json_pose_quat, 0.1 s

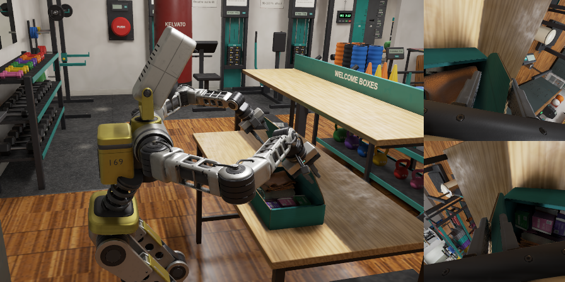R 562 -234 211, 64 18 -75, -76 0 -65, 18. L 563 193 207, 64 -17 -75, 76 0 65, 44. Base. Camera -65 -1321 750, 23 91 -33, 97 -24 2
{"right": {"position": [0.562, -0.234, 0.211], "rotation": [0.301, -0.682, 0.641, -0.184], "gripper": 0.018}, "left": {"position": [0.563, 0.193, 0.207], "rotation": [0.299, 0.681, 0.642, 0.185], "gripper": 0.044}, "base": [0.000, 0.000, 0.000]}

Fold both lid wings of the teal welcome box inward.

{"right": {"position": [0.550, -0.234, 0.204], "rotation": [0.301, -0.681, 0.641, -0.185], "gripper": 0.014}, "left": {"position": [0.551, 0.193, 0.201], "rotation": [0.298, 0.681, 0.643, 0.185], "gripper": 0.042}}
